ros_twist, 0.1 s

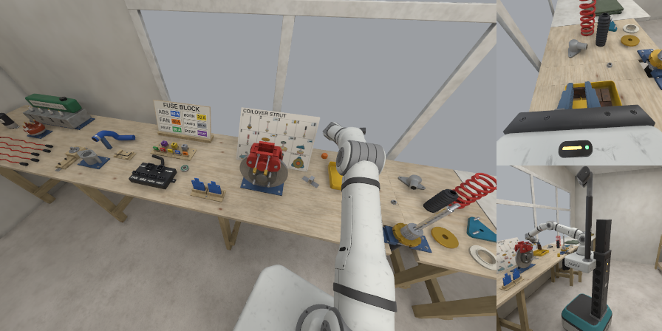R 815 15 150, 25 -80 -55, -95 -30 0, 22. Base. Head 31 48. Camera -8 191 765, 58 34 -74, 51 -86 0

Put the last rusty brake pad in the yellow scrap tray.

twist: {linear: {x: 0.021, y: -0.048, z: -0.120}, angular: {x: -0.27, y: -0.06, z: 0.00}}
gripper: {position: 0.019}
cmd_vel: {linear: {x: 0.000, y: 0.000}, angular: {z: 0.00}}
head: {pan: 0.00, tilt: 0.00}
